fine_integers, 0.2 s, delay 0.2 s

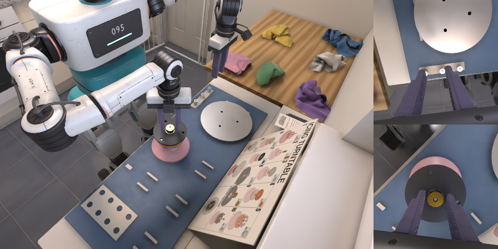R 404 -39 136, 0 0 -100, 74 67 0, 38. L 380 269 185, 0 0 -100, 6 -100 0, 36. Base. Camera 735 -376 746, -38 49 -78, 76 65 4
40409,-3898,13625,12699,28708,51,3844,38017,26882,18511,-31394,-888,-1,3561,0,0,0

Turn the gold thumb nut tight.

40411,-3983,13660,-1005,31391,-4,3844,38033,26867,18531,-31394,-889,-1,3561,-3,0,0
